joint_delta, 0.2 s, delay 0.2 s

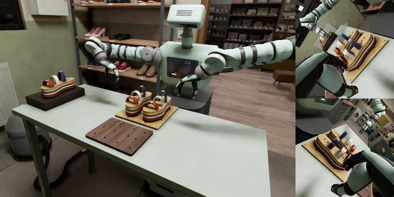R joints 35 91 -7 114 159 -98 -23, 395 -300 162, -5 1 -100, 2 100 0, 46, tips 13 10 104, 17 68 105, 4 68 105. L joints 119 85 -96 132 136 -47 -22, 391 119 161, 9 -3 -100, 1 100 -3, 46, tips 13 -10 104, 17 -69 106, 3 -69 105. Torso joints 171. Base. Camera 1148 336 473, -81 -44 -40, -49 87 3

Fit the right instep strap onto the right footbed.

done
